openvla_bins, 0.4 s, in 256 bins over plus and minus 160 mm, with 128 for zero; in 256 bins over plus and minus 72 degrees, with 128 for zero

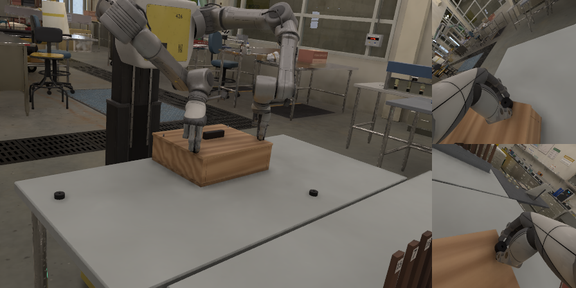R -68 7 1308, -11 96 27, -10 26 -96, 23, tips 15 31 134, 26 69 136, 7 69 136, -11 45 65. L 173 -34 1522, -10 94 33, -11 32 -94, 23, tips 15 -30 134, 26 -69 136, 7 -69 136, -11 -45 65. Base. Camera 529, 10 -95 -30

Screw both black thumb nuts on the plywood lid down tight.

128 127 128 128 128 128 63 128 125 128 128 130 128 128 130 128 128 128 128 129 127 127 128 127 128 65 128 130 128 128 125 128 128 125 128 128 128 128 128 128 128
